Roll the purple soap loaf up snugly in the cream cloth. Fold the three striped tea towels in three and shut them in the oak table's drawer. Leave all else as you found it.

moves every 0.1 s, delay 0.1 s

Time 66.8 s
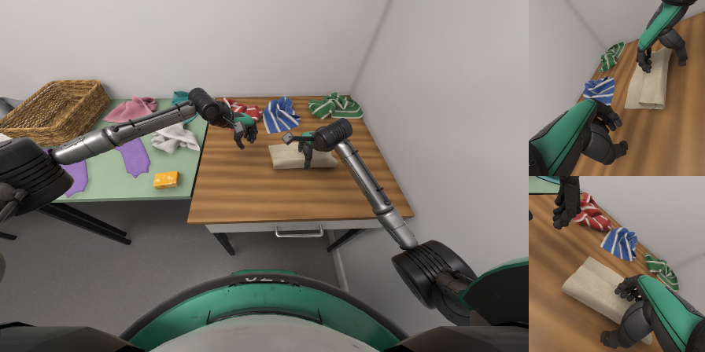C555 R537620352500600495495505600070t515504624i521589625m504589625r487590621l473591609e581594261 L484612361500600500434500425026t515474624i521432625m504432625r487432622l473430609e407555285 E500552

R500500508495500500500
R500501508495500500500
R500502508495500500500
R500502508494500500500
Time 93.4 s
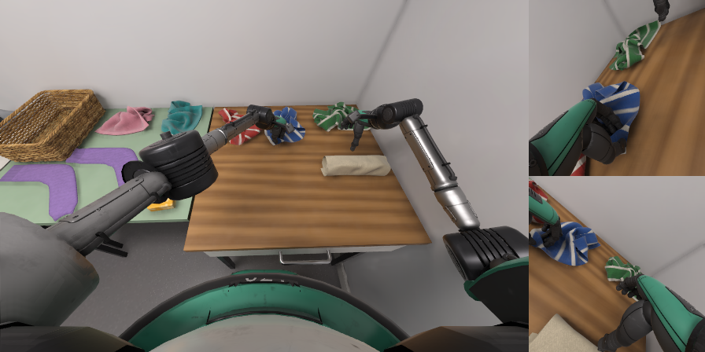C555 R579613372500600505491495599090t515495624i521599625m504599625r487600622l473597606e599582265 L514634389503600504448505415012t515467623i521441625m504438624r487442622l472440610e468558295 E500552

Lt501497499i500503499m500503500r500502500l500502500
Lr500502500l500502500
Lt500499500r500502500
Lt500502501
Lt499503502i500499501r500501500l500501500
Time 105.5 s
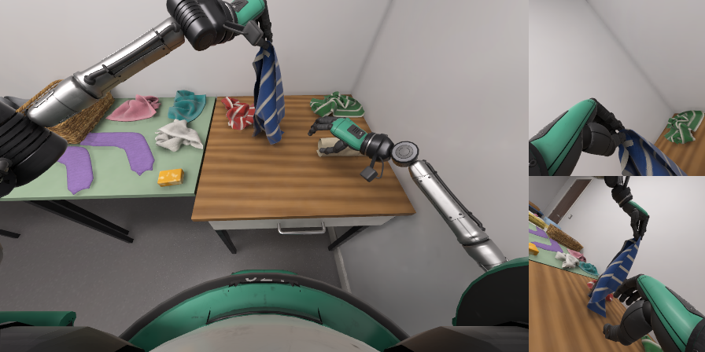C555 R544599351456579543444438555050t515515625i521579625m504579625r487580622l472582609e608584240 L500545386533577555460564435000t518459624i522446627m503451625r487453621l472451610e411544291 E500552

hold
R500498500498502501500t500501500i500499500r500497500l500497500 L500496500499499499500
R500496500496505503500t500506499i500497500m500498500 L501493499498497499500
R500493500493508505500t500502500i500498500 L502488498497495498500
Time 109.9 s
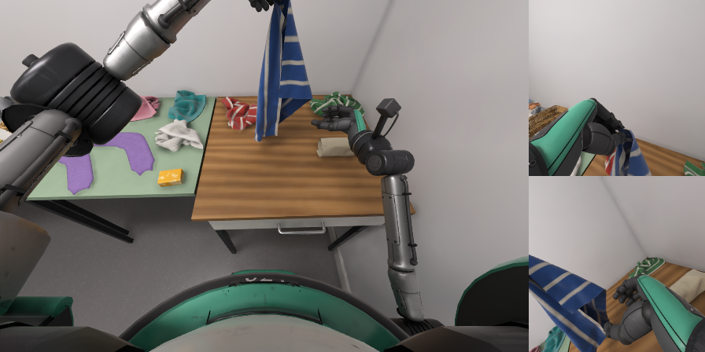C555 R541579354425531558561500579044t515517624i521576625m504576625r487577622l472579609e569603231 L505523381524576560568531434000t518459624i522446627m503450625r487453621l472451610e443533303 E500552

hold
hold
hold
hold
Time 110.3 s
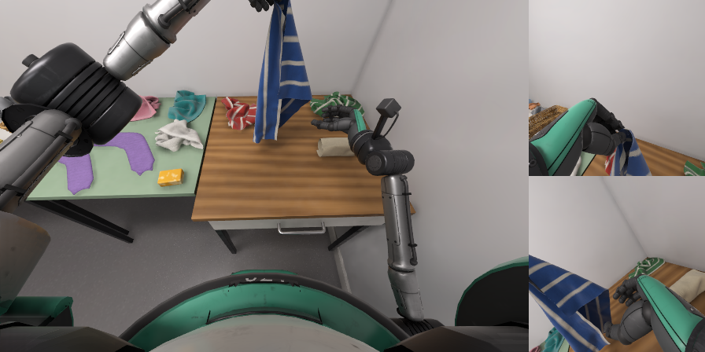C555 R541579354425531558561500579044t515517624i521576625m504576625r487577622l472579609e569603231 L505523381524576560568531434000t518459624i522446627m503450625r487453621l472451610e443533303 E500552

hold
hold
hold
hold
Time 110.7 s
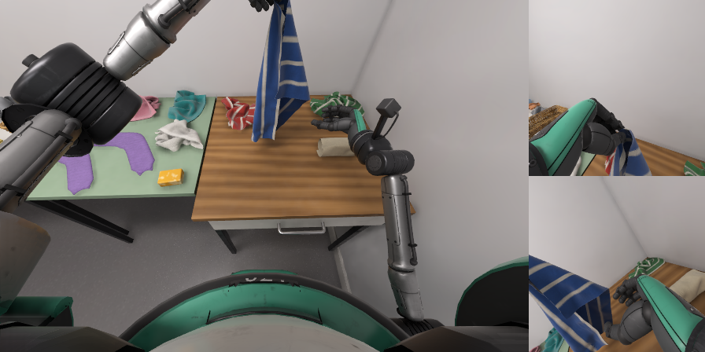C555 R541579354425531558561500579044t515517624i521576625m504576625r487577622l472579609e569603231 L505523381524576560568531434000t518459624i522446627m503450625r487453621l472451610e443533303 E500552

hold
hold
hold
hold
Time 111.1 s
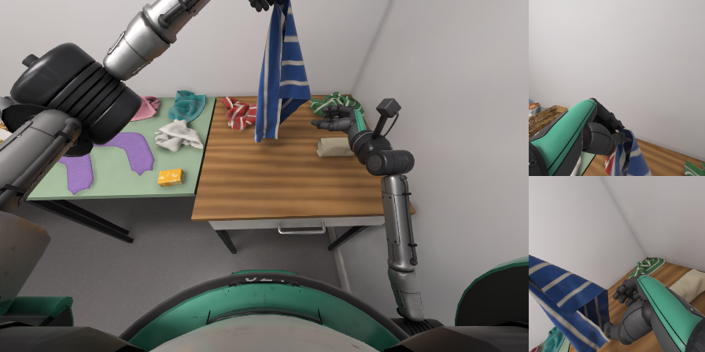C555 R541579354425531558561500579044t515517624i521576625m504576625r487577622l472579609e569603231 L505523381524576560568531434000t518459624i522446627m503450625r487453621l472451610e443533303 E500552

hold
hold
hold
hold
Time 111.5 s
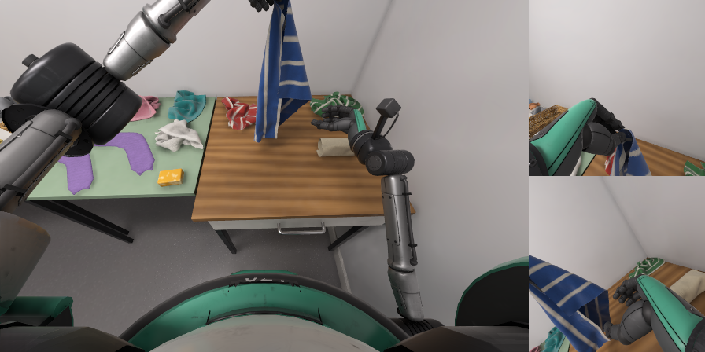C555 R541579354425531558561500579044t515517624i521576625m504576625r487577622l472579609e569603231 L505523381524576560568531434000t518459624i522446627m503450625r487453621l472451610e443533303 E500552

hold
hold
hold
hold
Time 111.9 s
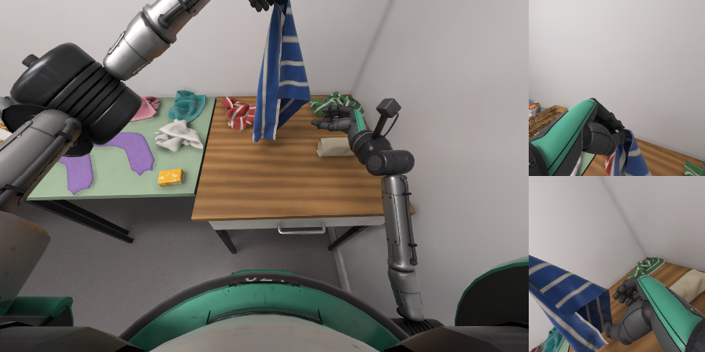C555 R541579354425531558561500579044t515517624i521576625m504576625r487577622l472579609e569603231 L505523381524576560568531434000t518459624i522446627m503450625r487453621l472451610e443533303 E500552

hold
hold
hold
hold
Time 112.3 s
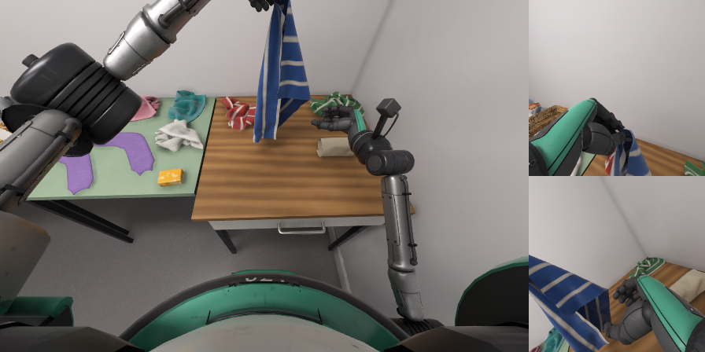C555 R541579354425531558561500579044t515517624i521576625m504576625r487577622l472579609e569603231 L505523381524576560568531434000t518459624i522446627m503450625r487453621l472451610e443533303 E500552

hold
hold
hold
hold
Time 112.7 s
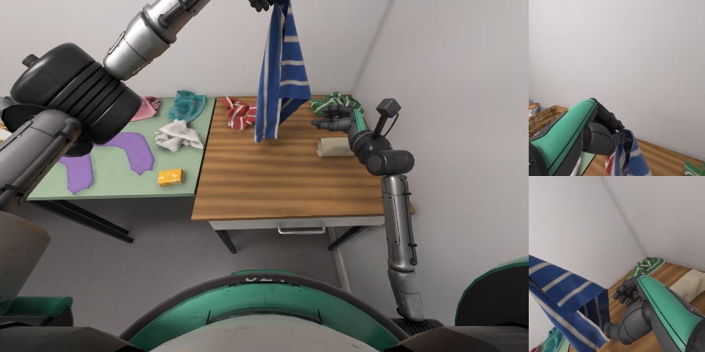C555 R541579354425531558561500579044t515517624i521576625m504576625r487577622l472579609e569603231 L505523381524576560568531434000t518459624i522446627m503450625r487453621l472451610e443533303 E500552

hold
hold
hold
hold
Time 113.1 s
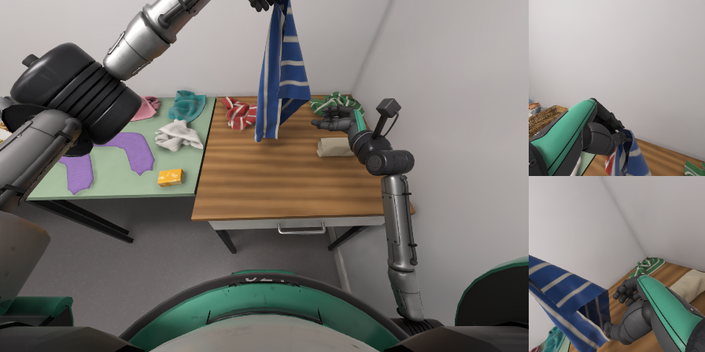C555 R541579354425531558561500579044t515517624i521576625m504576625r487577622l472579609e569603231 L505523381524576560568531434000t518459624i522446627m503450625r487453621l472451610e443533303 E500552

hold
hold
hold
hold
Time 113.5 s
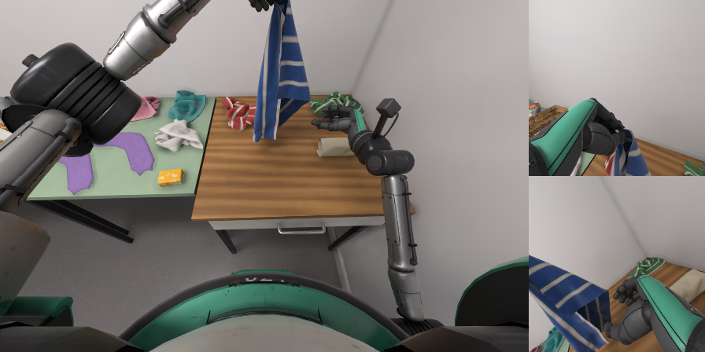C555 R541579354425531558561500579044t515517624i521576625m504576625r487577622l472579609e569603231 L505523381524576560568531434000t518459624i522446627m503450625r487453621l472451610e443533303 E500552

hold
hold
hold
hold
hold
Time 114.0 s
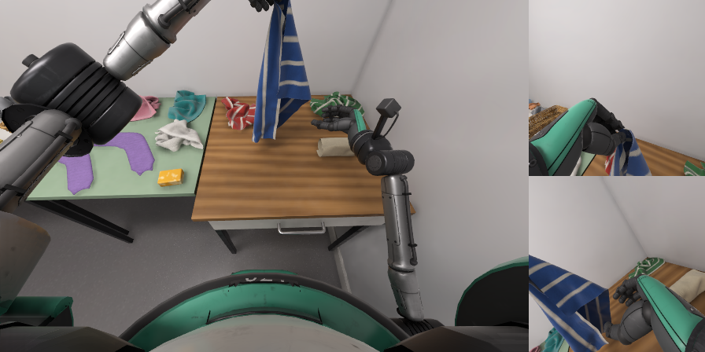C555 R541579354425531558561500579044t515517624i521576625m504576625r487577622l472579609e569603231 L505523381524576560568531434000t518459624i522446627m503450625r487453621l472451610e443533303 E500552

hold
hold
hold
hold
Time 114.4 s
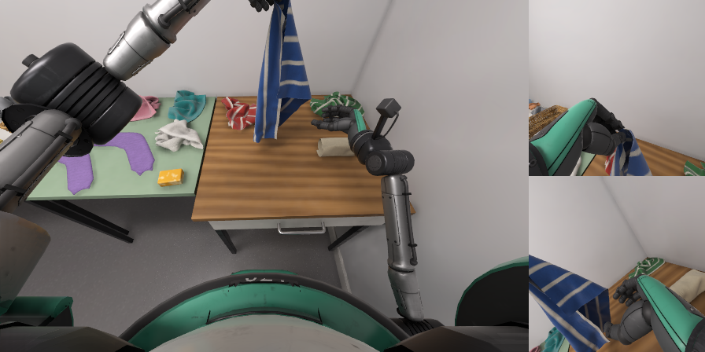C555 R541579354425531558561500579044t515517624i521576625m504576625r487577622l472579609e569603231 L505523381524576560568531434000t518459624i522446627m503450625r487453621l472451610e443533303 E500552

hold
hold
hold
hold
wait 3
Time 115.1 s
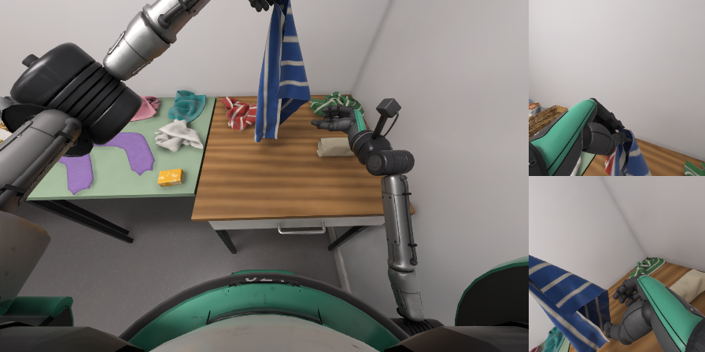C555 R541579354425531558561500579044t515517624i521576625m504576625r487577622l472579609e569603231 L505523381524576560568531434000t518459624i522446627m503450625r487453621l472451610e443533303 E500552

hold
hold
hold
hold
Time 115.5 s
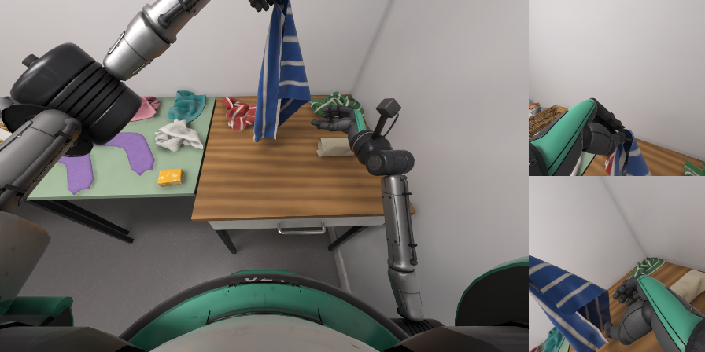C555 R541579354425531558561500579044t515517624i521576625m504576625r487577622l472579609e569603231 L505523381524576560568531434000t518459624i522446627m503450625r487453621l472451610e443533303 E500552

hold
hold
R498501502502498503500t500501500i500499500m500499500r500498500l500498500
R495503504504497506500t500505500i500495500m500495500r500494500l500494500e512498499
R492506507506496509500e519497499
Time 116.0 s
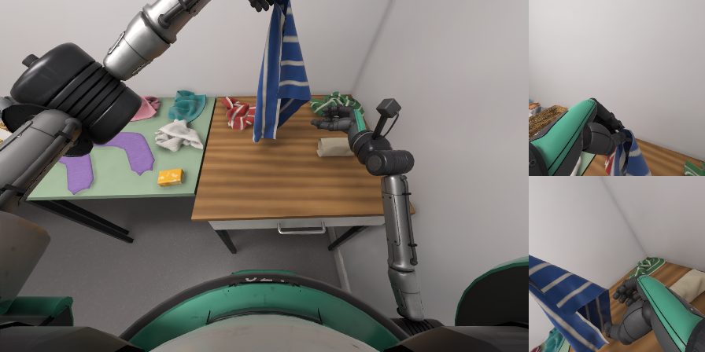C555 R541579355424530557560500580043t515518624i521576625m504576625r487577622l473578609e570603231 L505523381524576560568531434000t518459624i522446627m503450625r487453621l472451610e443533303 E500552

R490507509508495512500i500495500m500495500r500495500l500495500e519496501
R489507510509494514500t499500500i500499500m500500501e517496503
R489507510509495514500t500505499i500497499m500499500e520494507
R489507510508495513500t500501500i500499500m500498500e527492512
